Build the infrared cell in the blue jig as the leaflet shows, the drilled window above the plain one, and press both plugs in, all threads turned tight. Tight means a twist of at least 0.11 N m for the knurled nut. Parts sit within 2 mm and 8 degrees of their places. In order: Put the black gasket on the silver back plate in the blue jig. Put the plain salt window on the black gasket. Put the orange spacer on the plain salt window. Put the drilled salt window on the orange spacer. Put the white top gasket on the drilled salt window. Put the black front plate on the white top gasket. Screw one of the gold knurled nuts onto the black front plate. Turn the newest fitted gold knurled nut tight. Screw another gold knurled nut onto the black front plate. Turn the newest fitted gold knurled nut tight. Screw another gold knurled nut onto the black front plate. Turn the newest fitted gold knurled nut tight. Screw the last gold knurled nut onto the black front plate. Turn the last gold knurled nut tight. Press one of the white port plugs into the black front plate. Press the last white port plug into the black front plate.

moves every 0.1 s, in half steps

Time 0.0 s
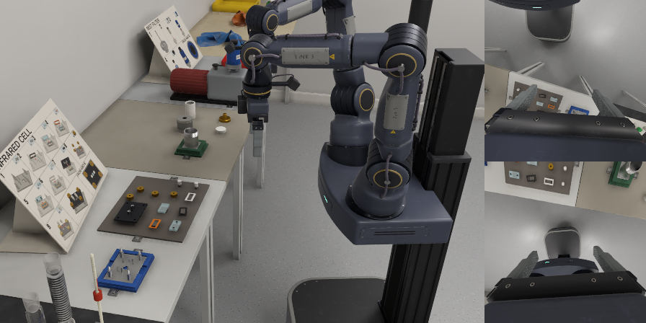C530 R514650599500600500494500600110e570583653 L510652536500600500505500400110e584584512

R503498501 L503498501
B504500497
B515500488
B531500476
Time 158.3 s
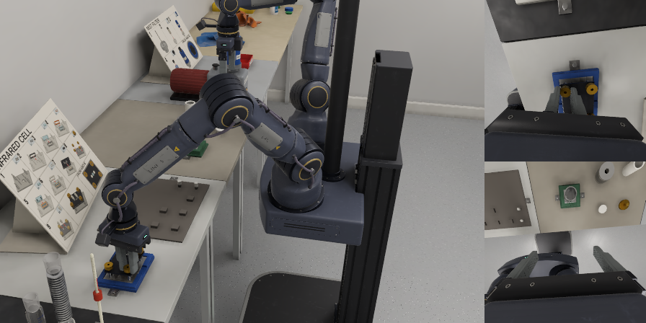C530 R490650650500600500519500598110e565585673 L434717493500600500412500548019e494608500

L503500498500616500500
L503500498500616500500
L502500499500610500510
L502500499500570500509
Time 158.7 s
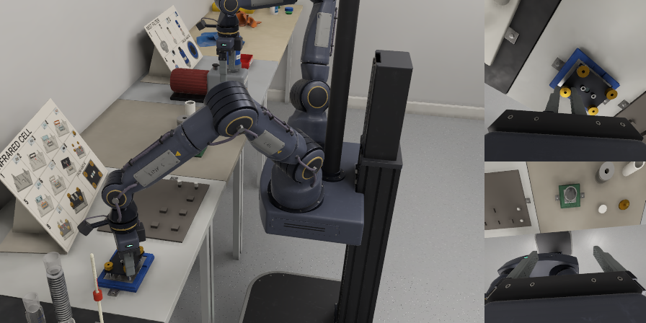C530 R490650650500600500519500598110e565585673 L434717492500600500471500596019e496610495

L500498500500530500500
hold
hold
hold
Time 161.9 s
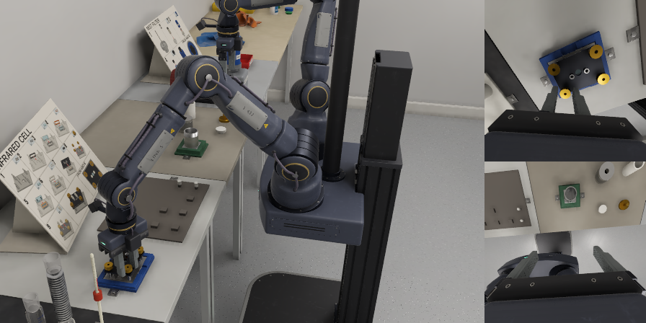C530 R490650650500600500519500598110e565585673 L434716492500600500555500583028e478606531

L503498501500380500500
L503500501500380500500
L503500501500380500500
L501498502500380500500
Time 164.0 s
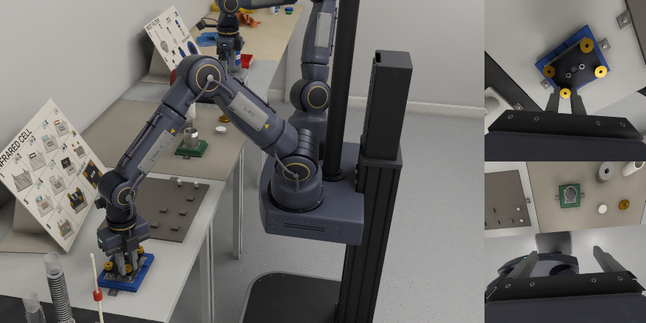C530 R490650650500600500519500598110e565585673 L434716492500600500584500555019e478606530

L500500500501618502500
L503500501501618502500
L503500501500618500500
L503500501500620500500
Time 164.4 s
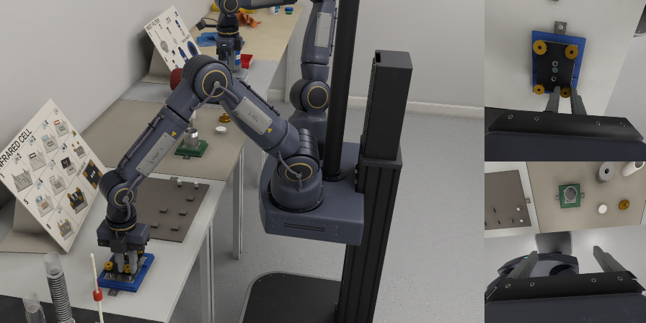C530 R490650650500600500519500598110e565585673 L434716492500600500597500475019e482604523

L503500501500618500500
L503500501500620500500
L503500501500620500500
L503500501500618500500
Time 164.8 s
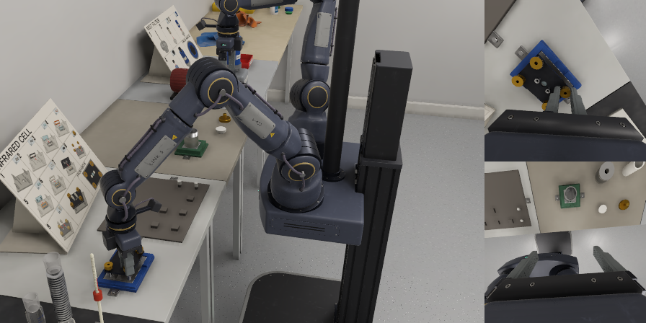C530 R490650650500600500519500598110e565585673 L433716492500600500546500411019e486604516

L503500501500618500500
L503500501500620500500
L504500500500618500500
L504500500500620500500
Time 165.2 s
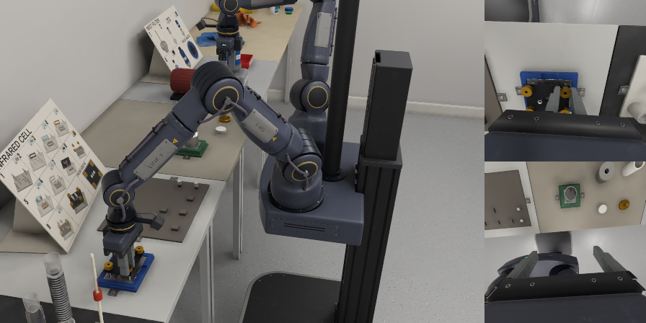C530 R490650650500600500519500598110e565585673 L434716492500600500464500407019e489605510

L502500499500620500500
L502500499500620500500
L502500499500618500500
L502500499500618500500
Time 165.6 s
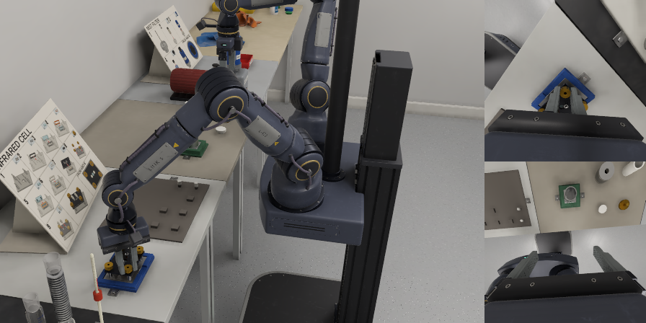C530 R490650650500600500519500598110e565585673 L434716492500600500406500465019e491606504

L502500499500620500500
L502500499500620500500
L502500499500620500500
L500500500500616500500
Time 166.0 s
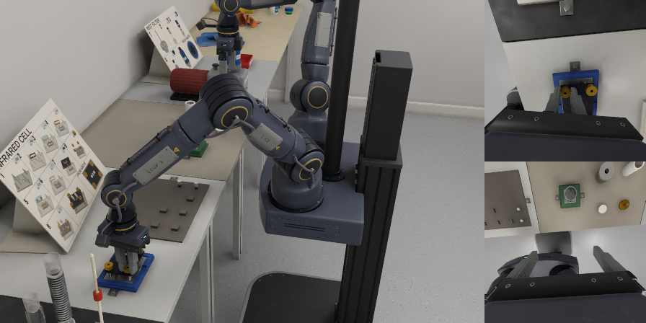C530 R490650650500600500519500598110e565585673 L434717492500600500411500546019e494608499

L500500500501620502500
L500500500501620502500
L500500500499612503510
L500500500499572503509
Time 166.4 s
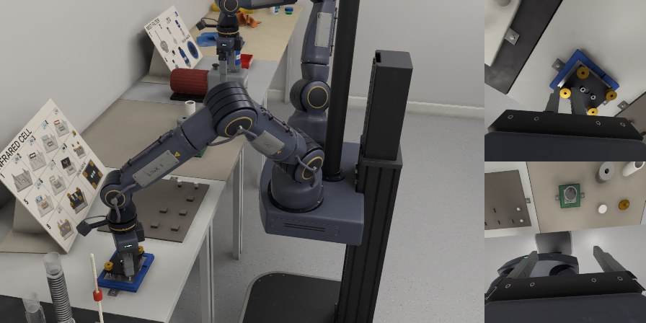C530 R490650650500600500519500598110e565585673 L434717492500600500471500596019e496610495

hold
L500500500500504500500
hold
hold
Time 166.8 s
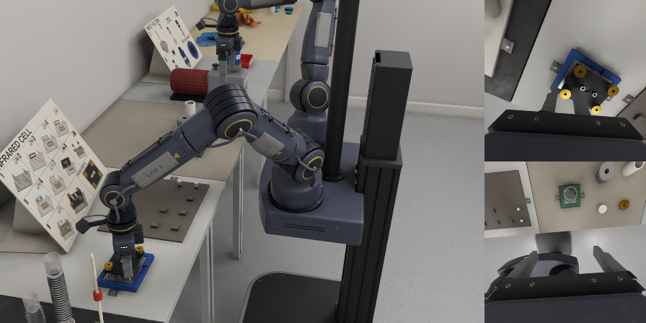C530 R490650650500600500519500598110e565585672 L434717492500600500476500597028e496611494

L501496502501492502500
L501498502500452500500
L501498502500410500500
L501498502500386500500
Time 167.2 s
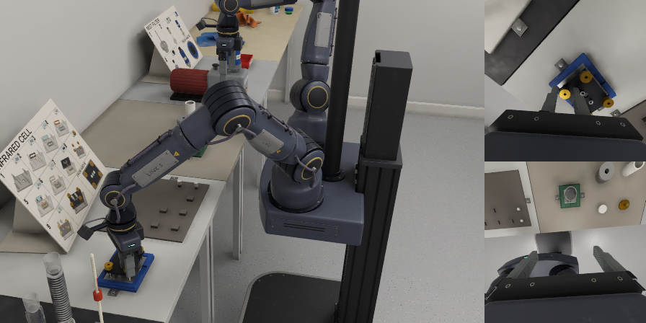C530 R490650650500600500519500598110e565585673 L433717492500600500440500580028e495610496

L503498501500382500500
L503498501500380500500
L503498501500380500500
L503498501500380500500
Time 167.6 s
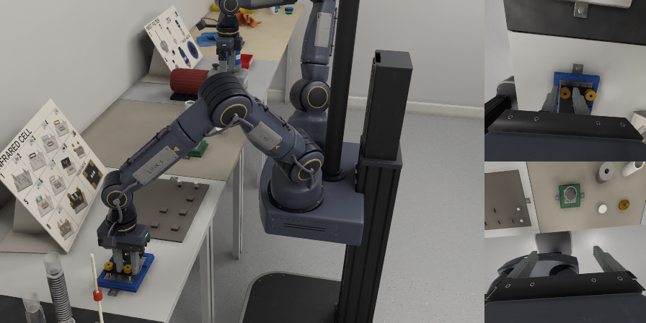C530 R490650650500600500519500598110e565585673 L434717492500600500400500508028e493607500

L501498502500380500500
L501498502500382500500
L503498501500382500500
L503498501500382500500
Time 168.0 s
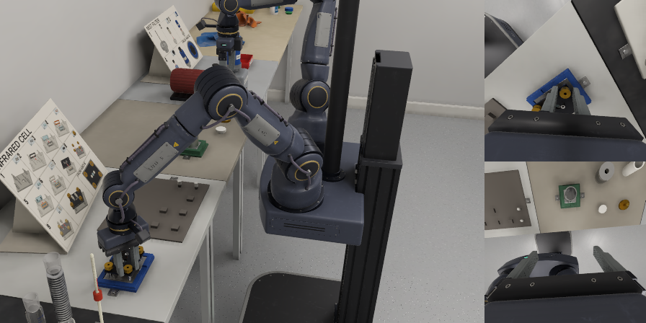C530 R490650650500600500519500598110e565585673 L434717492500600500427500431028e491606506

L501498502500382500500
L501498502500380500500
L502498499500382500500
L503498501502382499500
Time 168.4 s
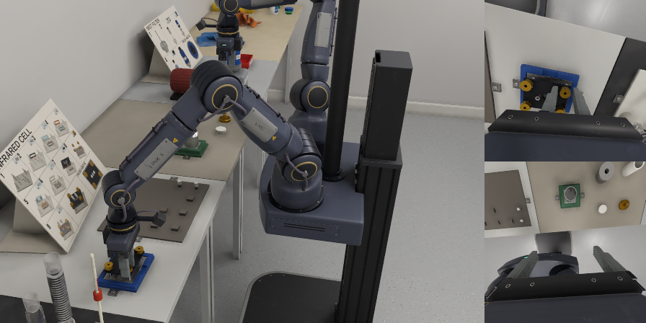C530 R490650650500600500519500598110e565585673 L434717492500600500503500400028e488604511

L503500501502380499500
L501498502500382500500
L500498500500382500500
L501498502500380500500
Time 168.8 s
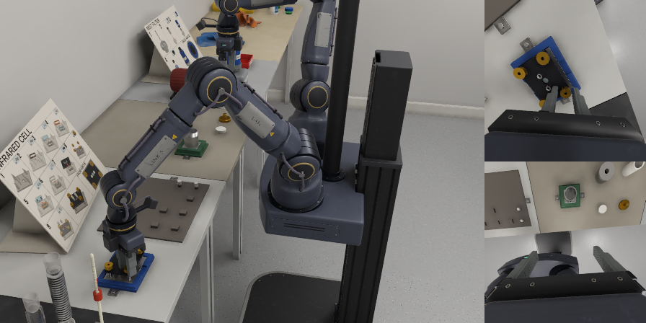C530 R490650650500600500519500598110e565585673 L433717492500600500576500435028e485604517

L503500501500378500500
L503498501500380500500
L503498501500382500500
L503498501500380500500
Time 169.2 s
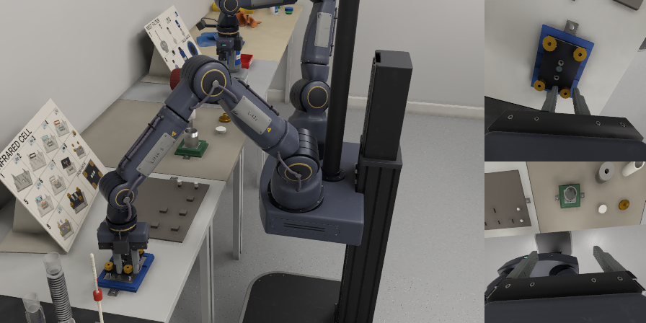C530 R490650650500600500519500598110e565585673 L434717492500600500599500514028e481604524

L501498502500380500500
L503498501500380500500
L501498502500380500500
L503498501500382500500
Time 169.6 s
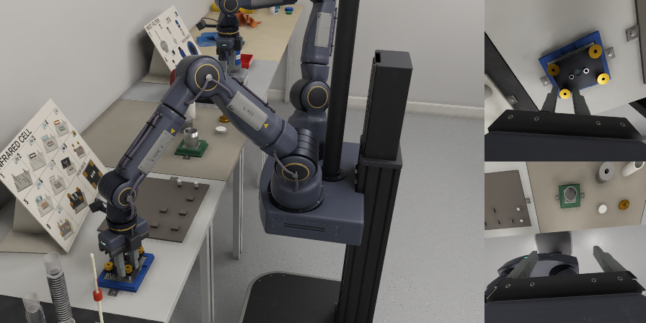C530 R490650650500600500519500598110e565585673 L434717492500600500556500583028e478606531

L503498501500380500500
L503500501500380500500
L501500502500382500500
L501498502500380500500
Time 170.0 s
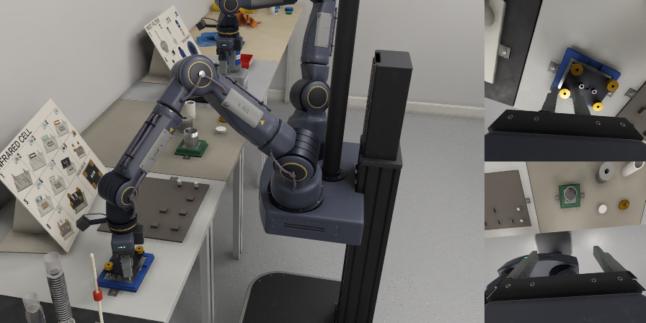C530 R490650650500600500519500598110e565585673 L434717492500600500476500597028e473609539

L503498501500388500484
L503498501500426500500
L503498501500472500500
hold
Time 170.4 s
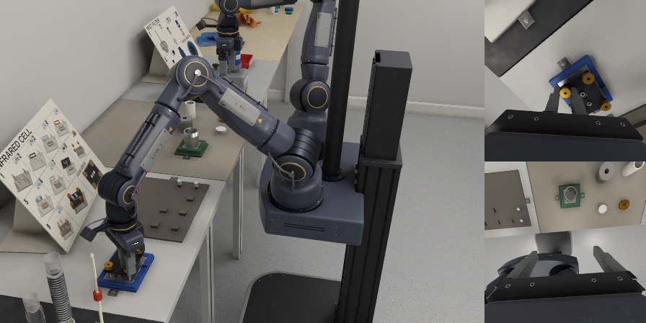C530 R490650650500600500519500598110e565585673 L434717492500600500437500578020e471612544

hold
hold
hold
L503500501500500500490
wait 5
L502500499500546500500
L502500499500594500500
